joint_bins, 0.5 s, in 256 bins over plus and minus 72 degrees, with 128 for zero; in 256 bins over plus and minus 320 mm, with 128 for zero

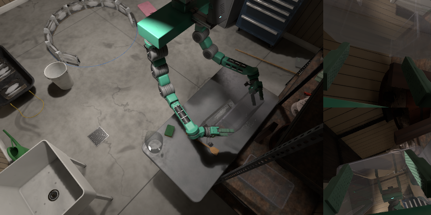R joints 18 11 19 68 101 -76 39, 664 -222 1051, 69 71 -10, -15 0 -99, 88. L joints 6 2 30 64 95 -63 36, 667 116 1053, 69 -72 -9, -13 0 -99, 88. Torso joints 520. Base. Camera 675 -822 2233, -35 31 -88, 70 71 -2

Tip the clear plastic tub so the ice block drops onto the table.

132 93 152 161 113 90 204 222 132 92 151 161 110 88 206 223 128 128 128 128
